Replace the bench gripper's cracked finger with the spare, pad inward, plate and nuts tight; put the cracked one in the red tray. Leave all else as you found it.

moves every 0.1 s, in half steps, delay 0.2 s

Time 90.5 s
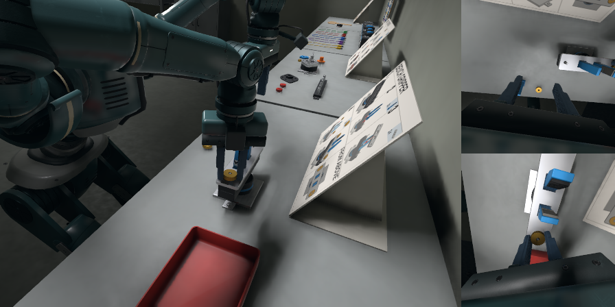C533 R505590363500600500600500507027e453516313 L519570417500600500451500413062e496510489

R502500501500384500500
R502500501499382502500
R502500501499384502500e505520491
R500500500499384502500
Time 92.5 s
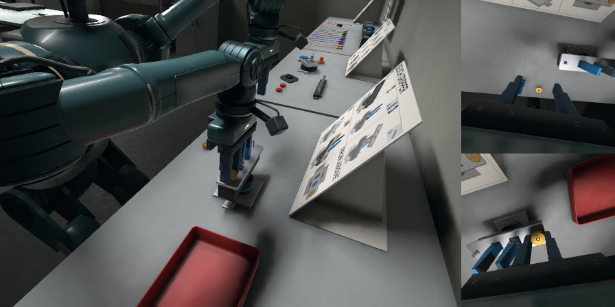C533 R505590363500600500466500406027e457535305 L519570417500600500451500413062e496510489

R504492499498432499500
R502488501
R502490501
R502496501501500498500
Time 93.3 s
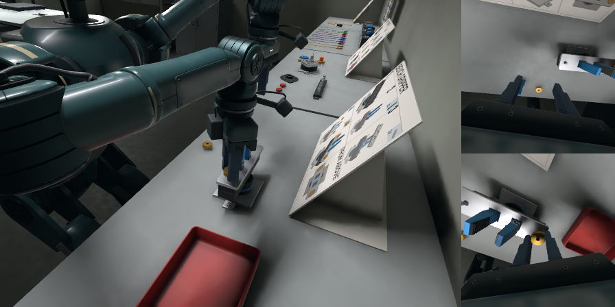C533 R505588363500600500528500404027e458537305 L519570417500600500451500413062e496510489

R531472472501556498500
R546490455501584498500e498490501 L499500498500504500500
R555508447500598500500e501494502 L497502480500520500500
R555520447500602500500e505502504 L494504463500542500500
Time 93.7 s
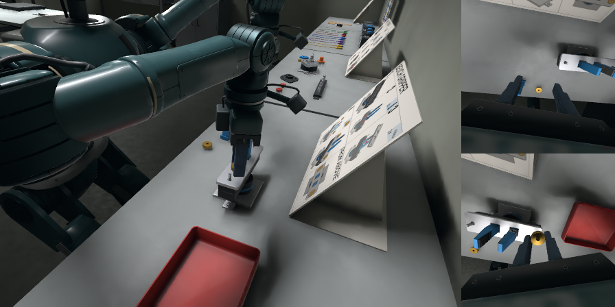C533 R510583358500600500498500400027e457535306 L519570417500600500451500413062e496510489

R552532449501602498500e508510502 L490506441501566498500
R549542452501602498500e510514503 L486506421501586498500
R541554460500602500500e510516503 L484506412500596500500
R532564468500602500500 L484508412500598500500
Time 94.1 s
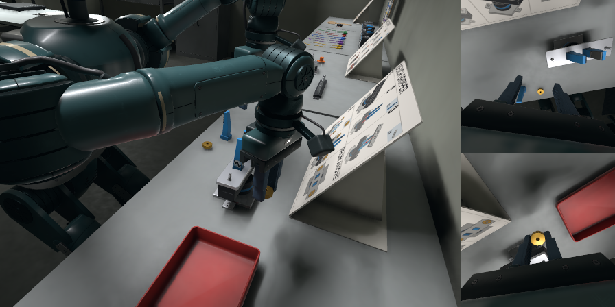C533 R522589347500600500428500431027e458536306 L517571406500600500421501439062e499512482

R523566480499596498500 L483508414500596500500
R514562487499584498500 L484508420500590500500
R506548493501558498500 L489506438498570499500
R502532499500534500500 L493504458498546499500
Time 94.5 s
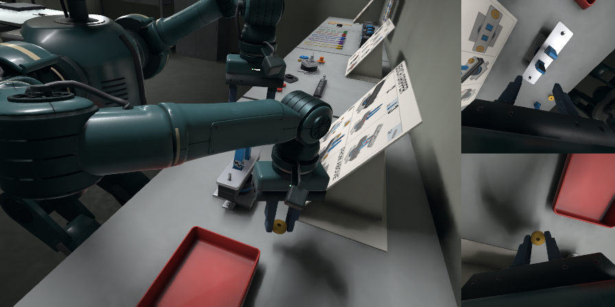C533 R528603340500600500400500499027e461540307 L513573387500600501400500509062e502518464

R500524500500516500500 L497500480498524499500
R499522502 L500500494
R499512502 L500500500
R500502500
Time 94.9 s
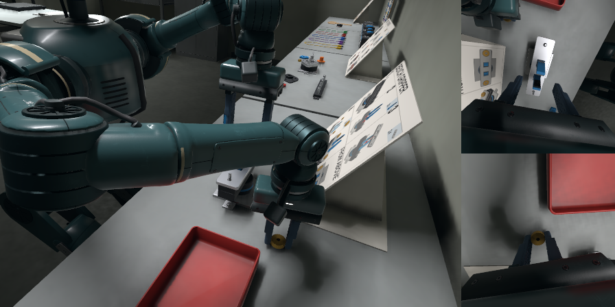C533 R528610340500600500403500523027e462544307 L512573379500600500408500539062e501522454

hold
hold
R500502500500500500519
hold
hold
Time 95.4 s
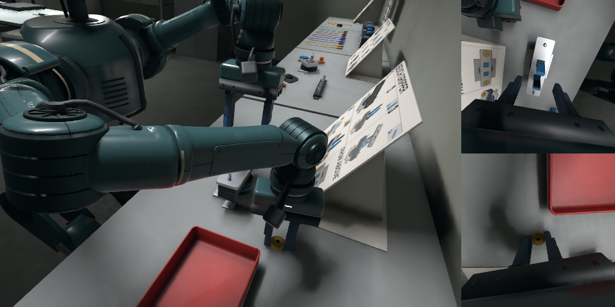C533 R528611340500600500402500522027e462544307 L512573379500600500408500538062e501522454

hold
hold
hold
L500512500
L500534500
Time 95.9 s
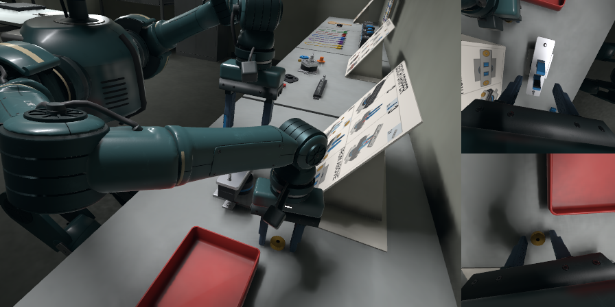C533 R528611340500600500403500522046e462544307 L512573379500600500408500538062e501522454

R496486499500500500494 L500552500
R490460497 L499566502e510520501
R472438490500504500500e471468485 L499564502
R442428479500508500500 L499548502
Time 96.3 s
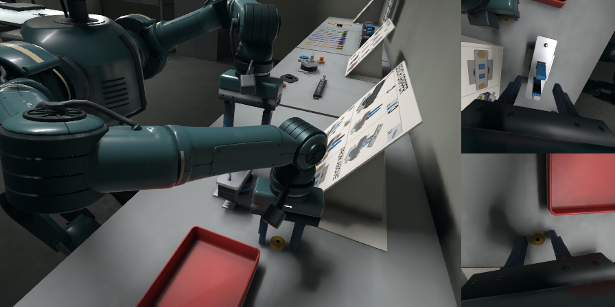C533 R528610340500600500402500522043e462544307 L512580379500600500408500538062e503525455

R418424468500508500500 L500538500
R408428465499508502500 L500530500
R406430466499510502500 L500520500502500499460
R404432466499510502500 L500508500500500500460
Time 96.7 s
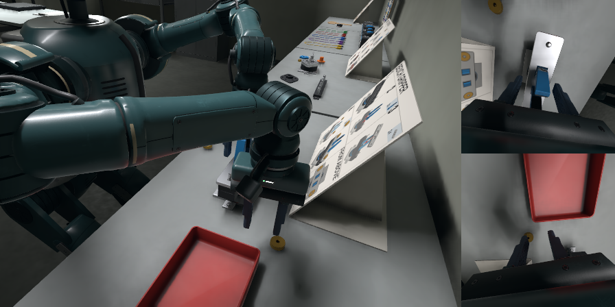C533 R516595336501600500404501526040e450538300 L511592380500600500408500538062e505529455

R404436464501510502500 L498502499500500500460
R404438466501510502500 L500500500500500500460
R415446469499508502500 L500500500500500500490
R438460476499506502500e448504491 L500500500500500500490
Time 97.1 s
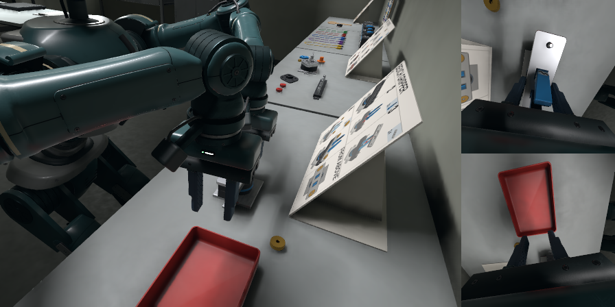C533 R495580328501600500406501534040e431537292 L511594380500600500408500538048e505530455

R463476485e468502495 L500500500500500500490
R483490495
hold
hold
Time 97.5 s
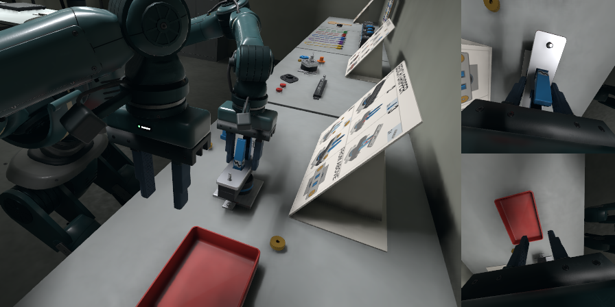C533 R481570323501600500407501538040e419540290 L511594380500600500408500538047e505530455

hold
hold
L500480500
L500458500
L500446500
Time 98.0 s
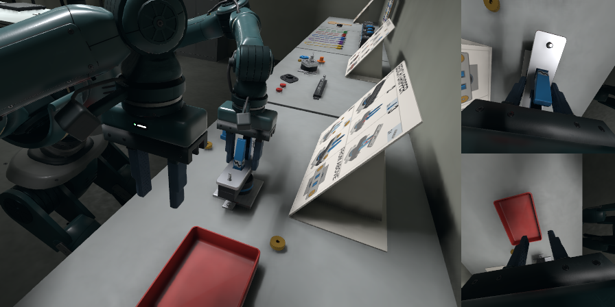C533 R481570323500600500407500538040e419540290 L511594380500600500408500538047e505530455

L500446500
L500446500
L500448500
L499446502
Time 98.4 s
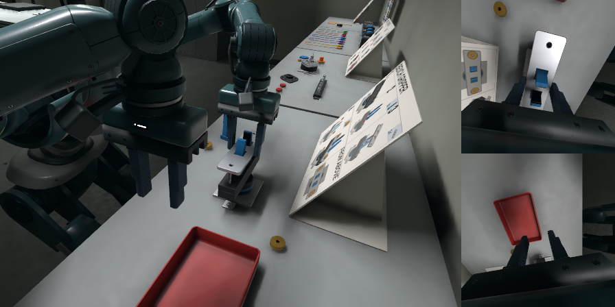C533 R481570323500600500407500538040e419540290 L511584380500600500408500538047e504526455

R501500502 L503444511
R511500520 L517446542
R525502543 L531452574
R538504569 L540478597
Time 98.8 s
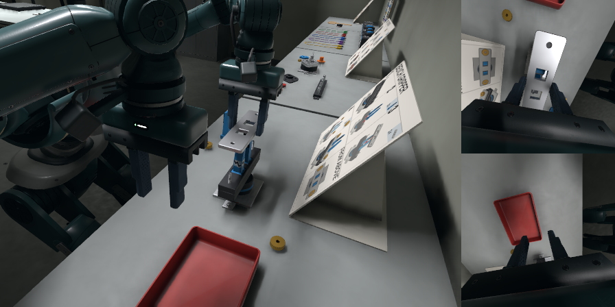C533 R481570323500600500407500538040e419540290 L512572381500600500408500538047e501521456

R548504587 L544506607e511502597
R552504594e579454538 L544530607e509512598
R554504595e579456544 L541546602
R553504597e581462551 L539564595
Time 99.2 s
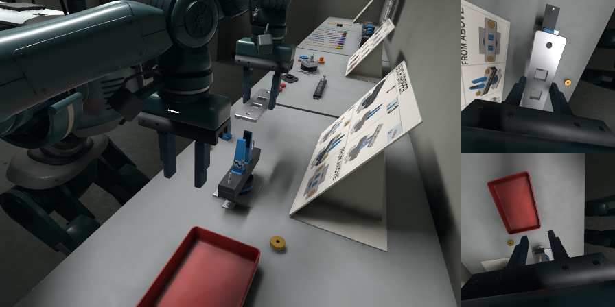C533 R489571337500600500407500538040e431533294 L520567400500600500408500538047e504519474

R553506597e579468557 L534576585
R552506592 L527588570
R548504587 L524600555
R538502569 L518606539
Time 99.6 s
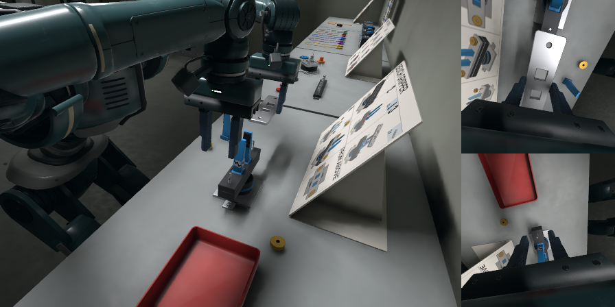C533 R501572358499600500407500538040e449524305 L529581421500600500408500538047e505526494

R526502547 L512598524
R512502522 L505572512
R505500506 L501548504
L500532500
